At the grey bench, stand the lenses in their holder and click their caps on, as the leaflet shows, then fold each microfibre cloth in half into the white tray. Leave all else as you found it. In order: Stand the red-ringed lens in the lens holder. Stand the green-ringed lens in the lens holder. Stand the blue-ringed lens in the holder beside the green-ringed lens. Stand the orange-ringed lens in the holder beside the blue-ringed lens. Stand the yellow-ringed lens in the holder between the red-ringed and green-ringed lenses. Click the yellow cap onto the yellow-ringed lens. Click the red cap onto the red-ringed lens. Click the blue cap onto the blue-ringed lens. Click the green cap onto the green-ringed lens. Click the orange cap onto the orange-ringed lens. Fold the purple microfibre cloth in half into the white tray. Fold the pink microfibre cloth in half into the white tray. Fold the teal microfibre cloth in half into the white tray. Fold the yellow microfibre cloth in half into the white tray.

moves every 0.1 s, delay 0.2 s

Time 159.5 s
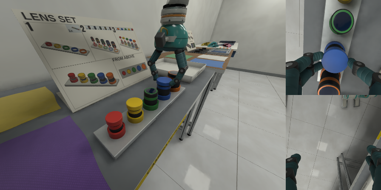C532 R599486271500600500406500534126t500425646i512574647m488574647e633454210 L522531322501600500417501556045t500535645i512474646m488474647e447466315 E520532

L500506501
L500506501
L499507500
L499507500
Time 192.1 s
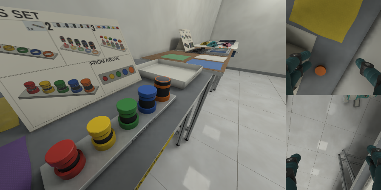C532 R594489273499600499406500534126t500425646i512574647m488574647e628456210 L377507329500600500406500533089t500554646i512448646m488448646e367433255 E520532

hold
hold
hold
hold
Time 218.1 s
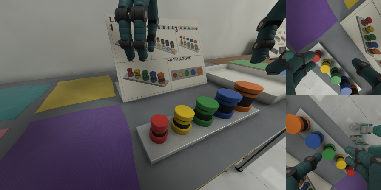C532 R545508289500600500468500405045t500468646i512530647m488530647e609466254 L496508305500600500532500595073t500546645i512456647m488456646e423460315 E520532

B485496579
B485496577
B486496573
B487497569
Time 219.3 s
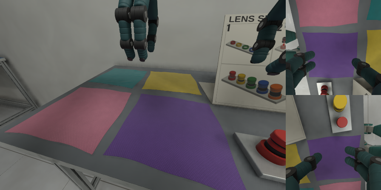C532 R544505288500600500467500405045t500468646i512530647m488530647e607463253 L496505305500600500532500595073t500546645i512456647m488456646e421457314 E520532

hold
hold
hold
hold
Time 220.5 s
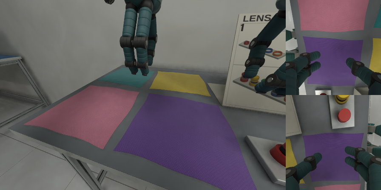C532 R551518290500600500465500406045t500468646i512530647m488530647e614472251 L503519307500600500535500594049t500533645i512467647m488467646e430466320 E520532

R501528499 L500529499t500497500i500502500m500502500
R501522499 L500522500t500505502i500497501m500497501
R500517500 L500518500t500509502
R500515500 L500516500m500496501
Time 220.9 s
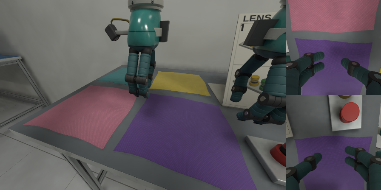C532 R552534290500600500466500406045t500468646i512530647m488530647e615481249 L503534307500600500535500594033t500524644i512474646m488474645e429476319 E520532

R500515500 L500516500i500498500
R500515500 L500515500
R500515500 L500514500
R500514500 L500514500
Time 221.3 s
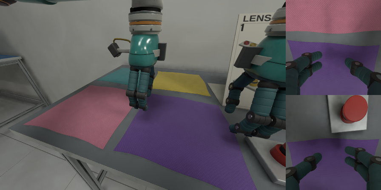C532 R552540290500600500466500406045t500468646i512530647m488530647e614484249 L503541307500600500535500594045t500532645i512470647m488469647e429479319 E520532

R500511500 L500512500
R500506499 L500507500
R500502500
hold
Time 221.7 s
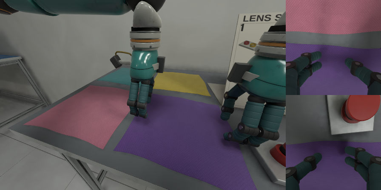C532 R552546290500600500466500406045t500468646i512530647m488530647e614487248 L503547307500600500535500594046t500532645i512469646m488469647e429482318 E520532

R500500500
hold
R500503500 L500503500
R500506501 L500506500
R500507501 L500507500
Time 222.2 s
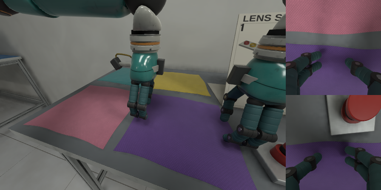C532 R552547290500600500465500406045t500468646i512530647m488530647e614488248 L503548307500600500535500594046t500532645i512469646m488469647e429483318 E520532

R501505501 L500506500
R501504500 L500505500
R500503500 L500504500
R500503500 L500503500
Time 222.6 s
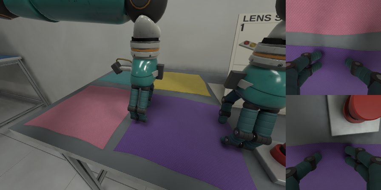C532 R552549290500600500466500406045t500468646i512530647m488530647e614489248 L503550307500600500535500594046t500532645i512469646m488469647e429484318 E520532

R500503500 L500502500
hold
L500501500
hold
Ri500501500m500501500
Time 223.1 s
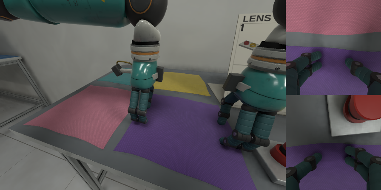C532 R552550290500600500466500406045t500468646i512530646m488530647e614489248 L503552307500600500535500594046t500532645i512469646m488469647e429485318 E520532

hold
R500502500 L500502501
R500503500
hold
L500502500
Li500500501
Ri500502501m500502501
Rt500505500i500497501m500497501 Lt500496500i500504500m500504500
Ri500491501m500491501 Lt500495500i500510500m500505500
Rt500506500i500496500m500495500 Lt500495500i500505500
Rt500506500i500495500m500494500 Lt500495500i500501500m500505500
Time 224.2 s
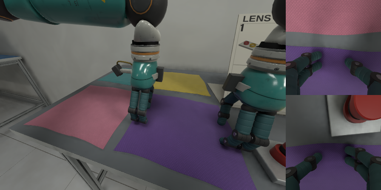C532 R552550290500600499466499406042t500470646i512530646m488530647e614490248 L503552307500600500535500594043t500530645i512470646m488470647e430485318 E520532

Rt500505500i500494500m500494500 Lt500495500i500499500m500505500
Rm500499500 Lt500496500m500505500
Ri500498500 Lt500496499i500505499m500504499
Rt500510497i500491498m500491498 Lt500486495i500514497m500512497
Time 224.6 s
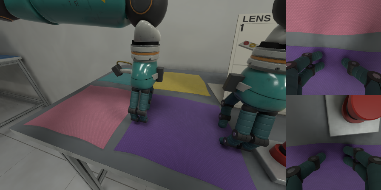C532 R552550290500600499466499406033t500477646i512527647m488527647e614490248 L503552306500600500535500594034t500524645i512470646m488475647e430485318 E520532

Rt500517493i500485495m500484495 Lt500478490i500521494m500520493
Rt500501500i500498499m500498499 Lt500503502i500503501m500501501
Rt500492502i500496500m500501501 Li500498503m500494503
Rt500489504i500501502 L500500500t500514506
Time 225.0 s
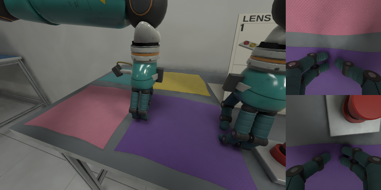C532 R552551290500600499466499406013t500489642i512520645m488517645e614490248 L503552307500600500535500594004t500508639i512485643m488488643e430485318 E520532

Li500496502m500494502
Rt500496501i500500502 Lt500504500i500496501m500495501
Rm500502501 Lt500503500i500495501
Rt500492501i500505502m500506501 Lt500506500i500492501m500492501
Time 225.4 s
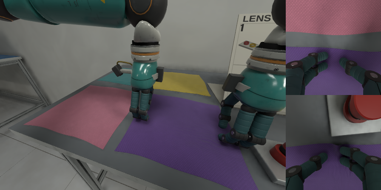C532 R552550290500600500466500406023t500480645i512521646m488520646e614490248 L503552307500600500535499594022t500520645i512482646m488482646e430485318 E520532

Rt500485500i500514502m500515501 Lt500513500i500482501m500482501
Rt500488500i500516501m500516501 Lt500510500i500480501m500480500
Rt500491500i500517501m500516500 Li500481501m500481500
Rt500499500i500516501m500513500 Li500485500m500486500
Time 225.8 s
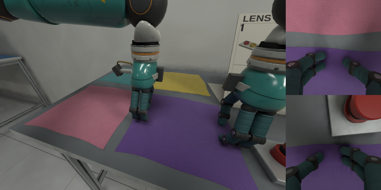C532 R552550291500600500465500406038t500469646i512523646m488526647e614489248 L504552307501600501535499594038t500530645i512475646m488474646e429485318 E520532

Rt500501500i500514501
Rt500502500i500513501 Lm500495500
Ri500512501m500504501 Li500494501m500498501
Rm500502501 Li500496501m500499501
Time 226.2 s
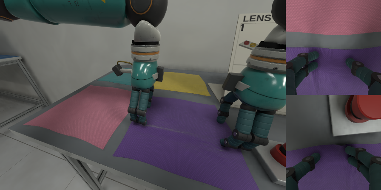C532 R552550291500600500465500406051t500466646i512531646m488537646e613489248 L504552307500600500535500594054t500533645i512463646m488461646e430485318 E520532

Rt500504499i500500501m500499500 Li500498501m500501501
Rt500510498i500492499m500494499 Li500499502m500502501
Rt500515496i500487498m500489498 Li500500502m500502501
Rt500500501i500499500m500499500 Li500501502m500503501
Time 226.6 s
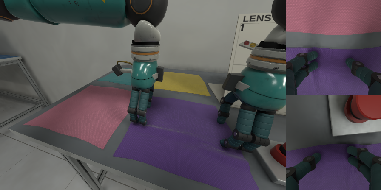C532 R552550290500600500466500406050t500468645i512534646m488537646e613489248 L503552307500600500535500594054t500533645i512462646m488462646e430485318 E520532

R501502501t500492502i500501501m500499501 Li500501501m500503500
Ri500503501 L500503500500499500500i500502501m500503500
R501502501500500500500i500502501 L500504500m500503500
R501503500t500497500i500502501 L500504501500500500500i500503500
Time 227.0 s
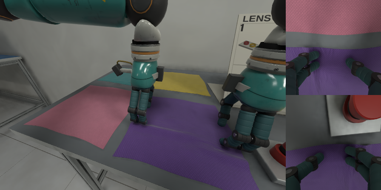C532 R552550290500600500466500406043t500471645i512531646m488532646e614490248 L503551307500600500535500594052t500533645i512464647m488465647e430485318 E520532

R501503500499500500500m500501501 L500505501499500500500i500503500
R501504501t500496500i500503502 Li500504500m500502499
R501504501499500500500 L500505501500500500500i500502500
Rt500495501 Lt500496499i500504499m500503499
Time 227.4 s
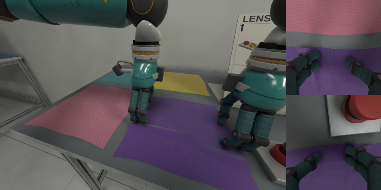C532 R552550290499600498466498406045t500469645i512531646m488531646e613490248 L503552307499600498534502594051t500533645i512465647m488467647e430485318 E520532

Lt500493499i500506499m500505499
Rt500494501i500504501 Lt500493499i500507499
hold
hold
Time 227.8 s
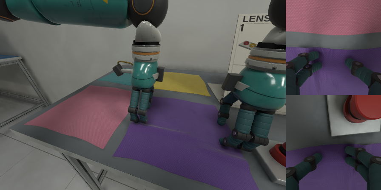C532 R552550290499600498466497406045t500469645i512531647m488531647e613490248 L503552307499600498534502594046t500531645i512464646m488472646e430485318 E520532

Rt500493501m500502500 Lt500498500i500506500
Ri500505501 Lt500499501i500505500m500499501
R501502500t500492501 L500502501t500500501
R501499500 L500499500i500504500m500498501
R501496501 L500496500i500504500m500500501
R501493501m500499500 L500493500m500501500
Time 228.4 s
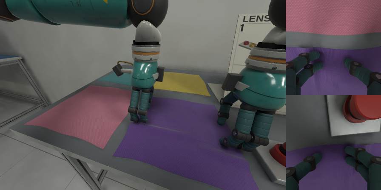C532 R552550290499600498466497406046t500468645i512531647m488532647e613490248 L503552307499600498534502594043t500529645i512466646m488472646e430485318 E520532

R500492499t500502500i500499499m500499500 L500492499t500504500i500499500m500497500
R499493499t500505500i500497499 L499493499i500499500e500493501
R499495500500498500500 L499495497500498500500e500494501
R499497500500497500500 L498496495500497500500
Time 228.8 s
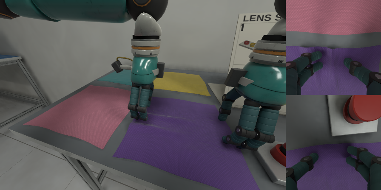C532 R552547290500600498466498406054t500463646i512534647m488532647e614488248 L503549306499600498534502594044t500531645i512469646m488470647e430483318 E520532

R499497499500496500500 L497497493499496500500
R499497499500495500500 L498497492499495500500
R499498499500496500500 L498498493500496500500
R499498499500496500500 L498498493500496500500
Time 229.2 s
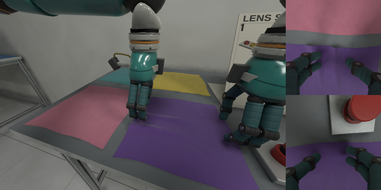C532 R552546290500600498470498405049t500466646i512533647m488532647e614487249 L502547304500600498530502595047t500533645i512468646m488468647e429482318 E520532

L498499495
L499500498
hold
hold
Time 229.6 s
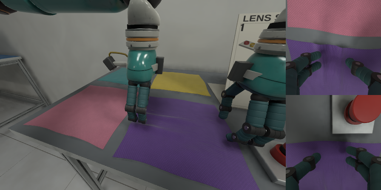C532 R551545289500600498475498403049t500466646i512533647m488532647e614486249 L502546302500600498525502597048t500533645i512468646m488468647e429482318 E520532

R500504500 L501504501
R501507501 L501507502
R501508501 L501508502
R501507500 L501508501
R500507500 L500507501
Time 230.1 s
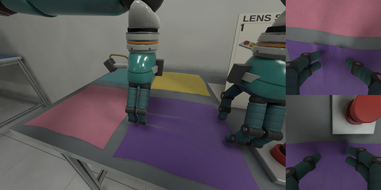C532 R552546290500600498475498403049t500466646i512533647m488532647e614487249 L502548302500600498525502597048t500533645i512468646m488468647e429483318 E520532

R500506500500499500500 L500506500
R500505500 L500505500
R500505500 L500505500
R500504500 L500504500
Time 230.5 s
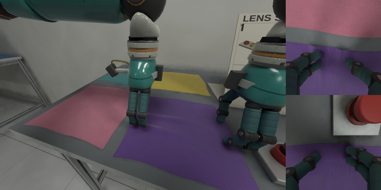C532 R552549290500600498476498403049t500466646i512533647m488532647e613488248 L502550302500600498525502597048t500533645i512468646m488468647e429484318 E520532

R500503500 L500503500
R500504500 L500503500
R500505500i500499500 L500504500
L500505500
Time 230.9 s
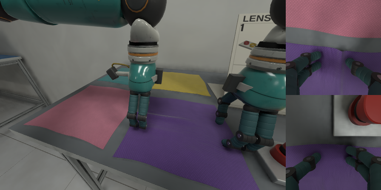C532 R552550290500600499476499403049t500467646i512533647m488532647e613489248 L502552303500600498525502597048t500533645i512468646m488468647e429485317 E520532

hold
Rt500500499
Ri500498500 Li500499501
Rt500505500i500496500m500496500 Lt500497501i500503501m500504501
Rt500504500i500495500m500495500 Lt500496500i500504500m500505500
Li500505500
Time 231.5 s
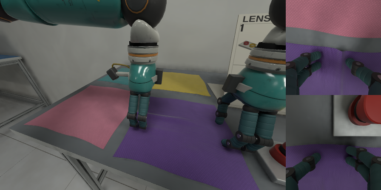C532 R552550290500600498476498403049t500466645i512533646m488532646e613489249 L502552303500600498525502597048t500533645i512468646m488468646e429485318 E520532

Rt500499500m500495500 Lt500495500i500505500m500506500
Rm500495500
Li500505500
Ri500500501m500495500 Lt500494500i500506500m500501500
Rm500495500
Li500506500
Rt500504499i500496499m500496499 Lt500494499i500502499
Rt500515497i500488498m500488497 Lt500493499
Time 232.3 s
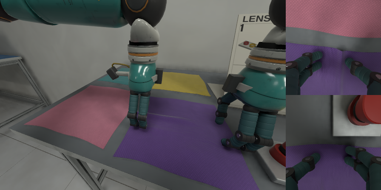C532 R552550290500600498476498403048t500465645i512532647m488530647e613489249 L502552303500600498525502597045t500532646i512470647m488469647e429485318 E520532

Rt500525493i500481495m500480494 Li500502499
Rt500527491i500478494m500479493 Li500501500
Rt500519493i500476494m500483495 L500505499499499501500m500501500
Rt500512496i500483496m500488497 Lt500497500
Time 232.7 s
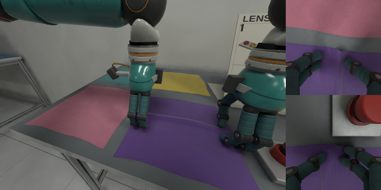C532 R552551290500600498476498403012t500487640i512519643m488513642e613490249 L502552303500600498525502597044t500530646i512472646m488468647e429485318 E520532

Rt500508499i500489498m500491499 Lt500489497i500507498m500509498
Rt500507499i500492499m500492499 L499505498499500500500t500479493i500515496m500517496
Rt500507499i500493499m500492499 Lt500471489i500521494m500523494
Rt500508497i500492498m500490497 Lt500477491i500518495m500520495
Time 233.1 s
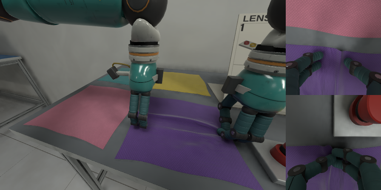C532 R552551290500600498476498403000t500497637i512504640m488503640e613490248 L502552303500600498524502597038t500527645i512475646m488471646e429485318 E520532

Rt500509496i500491497m500490496 Lt500486495i500514496m500516496
Rt500510496i500491497m500489496 Lt500492498i500510497m500511497
Rt500510495i500491496 Lt500492498i500510497m500510497
Rt500510495i500491496m500488495 Lt500491497i500511497m500511497
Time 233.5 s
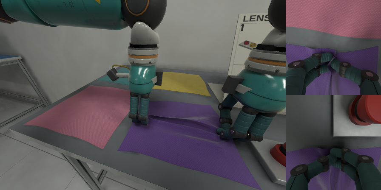C532 R552551290500600498476498403000t500498638i512502641m488502642e613490248 L502552302500600497524503597000t500503637i512491642m488489642e429486317 E520532

Rt500511494i500490496m500487494 Lt500490496i500512496
Lt500489495i500513495m500512495
Rt500512494i500489496 Lt500488495i500514495m500513495
R501500501 L500500501
R500496500m500487493 L500497501t500488494i500514494
R500492500t500513493i500490495m500486493 L500494500t500487493i500516493m500514494
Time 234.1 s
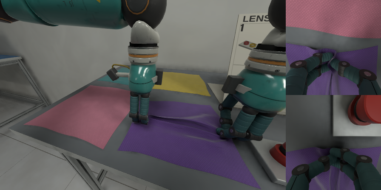C532 R552551290500600498476498403000t500499640i512500642m488501643e613490248 L502552302500600497524503597000t500503640i512491644m488489644e429486318 E520532

R500492500 L500492499m500514494
R500493500 L500493499t500486493
R500493500t500513492i500489494m500485492 L500493500m500514494
R500493500 L500492500i500516492
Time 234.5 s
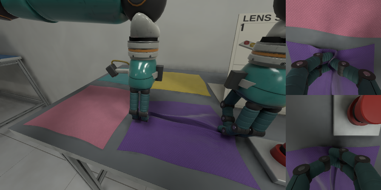C532 R552548290500600498476498403000t500500640i512499643m488501644e614488248 L502549302499600497524503597000t500503640i512492645m488491644e429484318 E520532

R500493500 L500493500t500486492i500517492m500515494
R500496500 L500496500t500485492
R500499500t500513493i500490495m500486493
Rt500507496i500495498m500491496 Lm500516493
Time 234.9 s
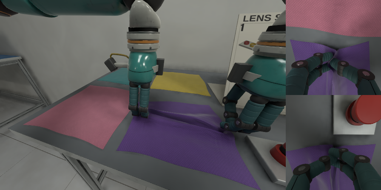C532 R552545290500600498476498403000t500500640i512499643m488500644e614486249 L502546302500600497524503597000t500503641i512491645m488490645e429482318 E520532

R500500500t500502499i500499500m500495498 L500500500i500518491
Rt500496500i500505501m500501499 Lt500484491
R500499501501500500500t500478504i500523504m500518503
R500499501501499500500t500462504i500538504m500533503
R499500501501499500500t500466504i500533503m500538502 Lm500517492
R499500501501499500500t500475501i500525500 Li500519491
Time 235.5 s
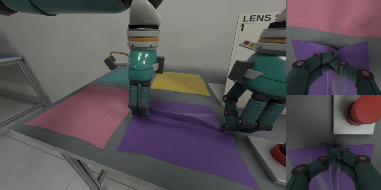C532 R552544290500600499476499403000t500494641i512505644m488504645e614486249 L502546302499600497524503597000t500502641i512491646m488491645e429482318 E520532

R499499501501499500500
Rt500495500
R500499501501499500500
Ri500501500
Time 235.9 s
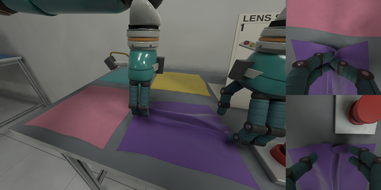C532 R552544291500600500477500403067t500457645i512541647m488541647e614486249 L502546302499600497524503597000t500502641i512491646m488491645e429482318 E520532

R499499501501500499500
R499499501501500499500i500499500m500499500
R499500500501499500500
R500500500501499500500
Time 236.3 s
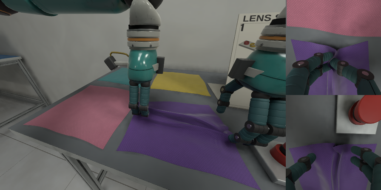C532 R552544291500600502478502402068t500457645i512542647m488542647e614486249 L502546302499600497524503597000t500502641i512491646m488491645e429482318 E520532

R500500501501499500500
R500499502502499500500
hold
hold
